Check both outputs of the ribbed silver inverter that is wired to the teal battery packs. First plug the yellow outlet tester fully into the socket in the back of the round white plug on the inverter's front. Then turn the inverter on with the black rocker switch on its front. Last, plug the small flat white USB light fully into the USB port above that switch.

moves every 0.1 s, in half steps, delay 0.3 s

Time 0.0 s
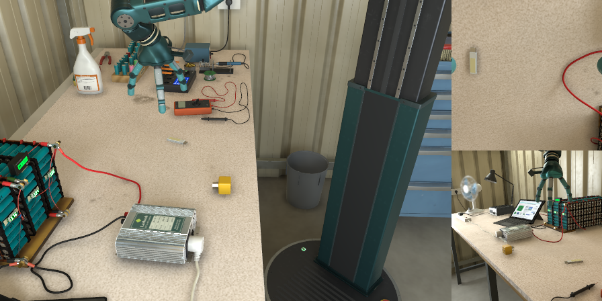C532 R452614506500600500428500431148t500416653i573542653m427542653e502536498

hold
R497502499501504502500t500506500i495497500m505497500
R495504498500508504500t500512500i490494500m510494500
R489510494499516509500i490494500m510494500
R481512490499524515500t500509500i491495500m509495500
R478516487499530520500t500506500i491495500m509495500
R484510491499524515500t500505500i491495500m509495500
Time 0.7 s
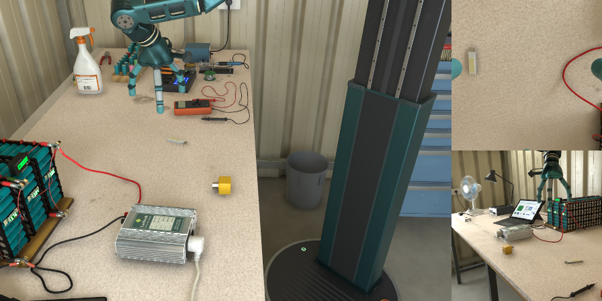C532 R451615505497600500424497436131t500426653i564537653m436537653e502537498

R492504497t500505500i491495500m509495500
Rt500507500i491495500m509495500
Rt500508500i490495500m510495500
Rt500508500i490494500m510494500
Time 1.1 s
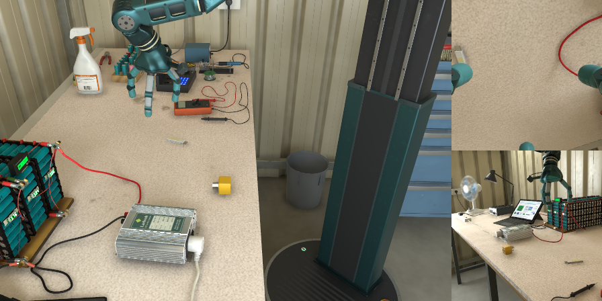C532 R447617503487599501415489448111t500433653i554531653m446531653e502537498

Rt500508500i490494500m510494500
Rt500508500i490494500m510494500
Rt500508500i496497500m504497500
Rt500508500i495497500m505497500
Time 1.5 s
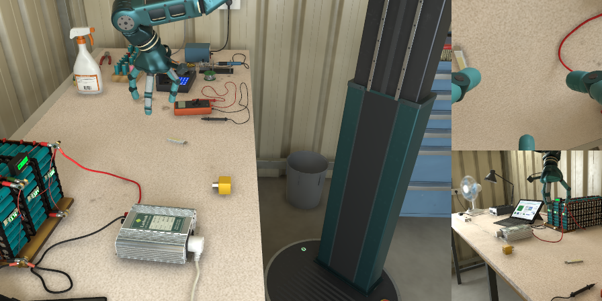C532 R447617504487599501415489448088t500443653i543525653m457525653e502537498

Rt500511500
Rt500504499i492496498m508496498
Rt500501500i499499500m501499500
Rt500504500
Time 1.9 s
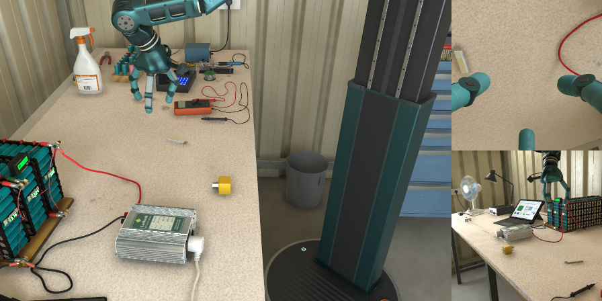C532 R447617504487599501415489448071t500453653i536521653m464521653e502537498

R497502499501502502500t500510499i491495498m509495498
R495506498501504504500t500501500i501501500m499501500
R489512498501510508500t500501500
R481516496503516514500
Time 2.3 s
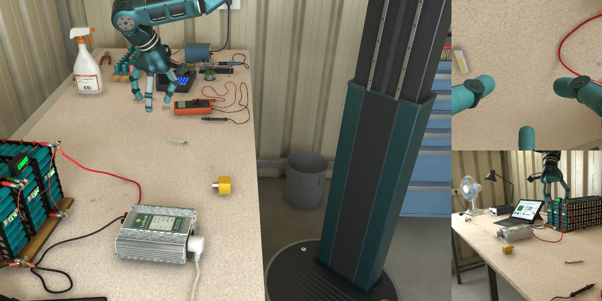C532 R447617503486599501415489449056t500461652i531518652m469518652e502537498

R479520495506520517500
R474524493505524519500e512542491
R471528492505530524500e512560491
R473530491506536526500e517556489
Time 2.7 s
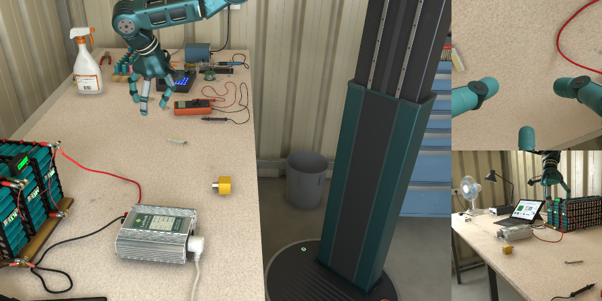C532 R443620503478597505411483457063t500460653i534520652m466520652e503541497

R475530490506540528500e521556488
R479532491503544531500e522566490
R484532493502548533500
R495532491500552534500
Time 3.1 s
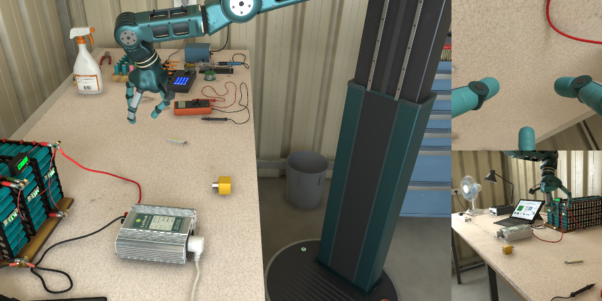C532 R437626501464592517408467479064t500460653i535520652m465520652e506552495

R505532490498556533500
R515530490495560532500
R528530489492562529500
R540532487489562528500
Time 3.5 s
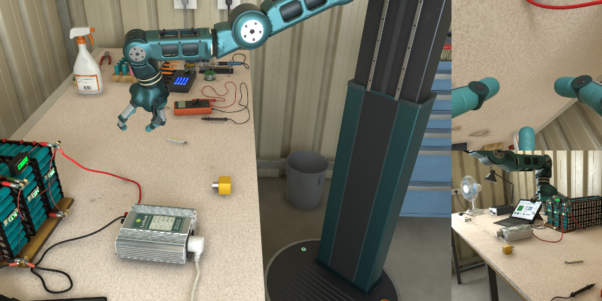C532 R435633500453581533417446513064t500460653i535520652m465520652e513568493

R552532484485564527500
R562530483482564526500
R572528481480564521500
R579528478477564518500
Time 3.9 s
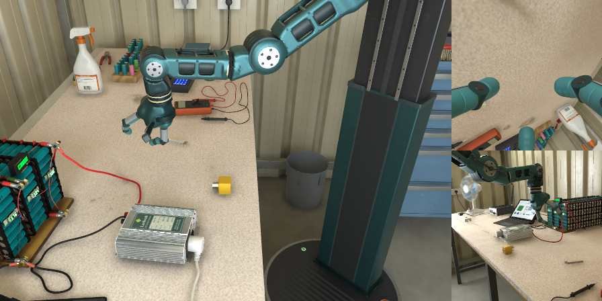C532 R445640497457575550449434555064t500460653i535520652m465520652e524583492

R584528472473562515500
R587526469473560513500
R587522469471556509500
R586518467472552506500
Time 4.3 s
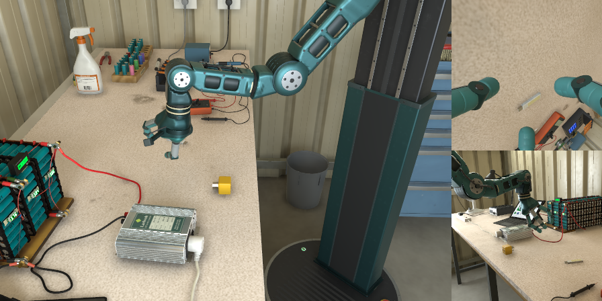C532 R462646492472580553489443581064t500460653i535520652m465520652e538596492

R583514466471548503500
R579510465472544500500
R571504466474540499500
R565502469476536499500
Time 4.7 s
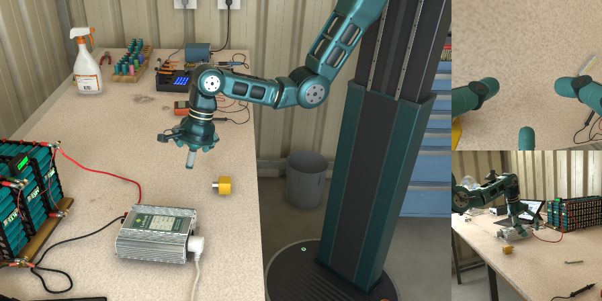C532 R479649486485588544519459589064t500460653i535520652m465520652e553604494

R558500471478530498500
R549498477481524496500
R541498480484518498500
R530498484489514498500
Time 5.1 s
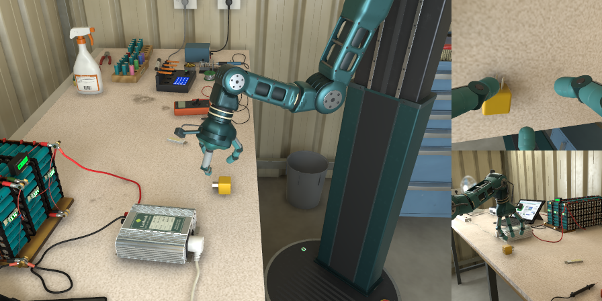C532 R493650479495595530543475587064t500460653i535520652m465520652e564608497

R520498490492510497500
R509498495
hold
R500500500500500500500
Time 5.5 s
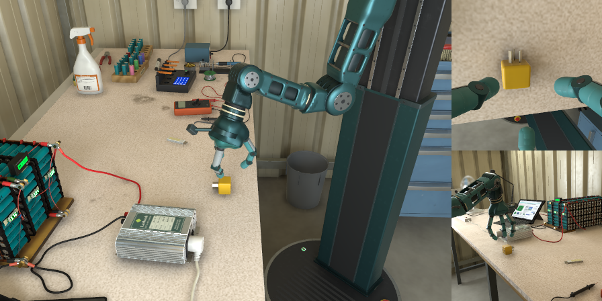C532 R500649475500598521552482584064t500460653i535520652m465520652e569610498

hold
hold
R500514500
R500528500
R501544502
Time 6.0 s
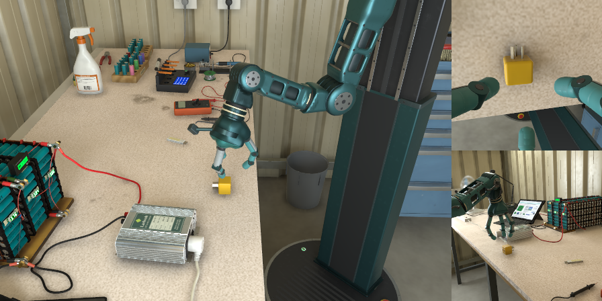C532 R501649475501598521552482583064t500460653i535520652m465520652e569610498

R501552502
R501550502
R500538500
R500526500
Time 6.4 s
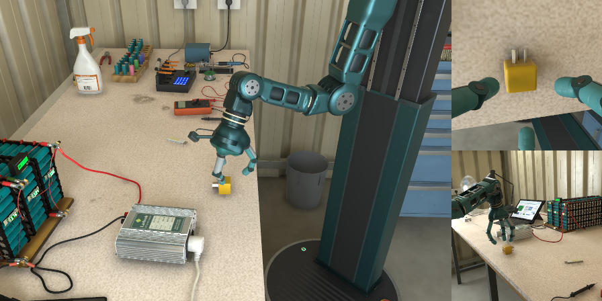C532 R501658475501598521552481583064t500460653i535520652m465520652e571610499

R500518500498500501500
hold
hold
hold
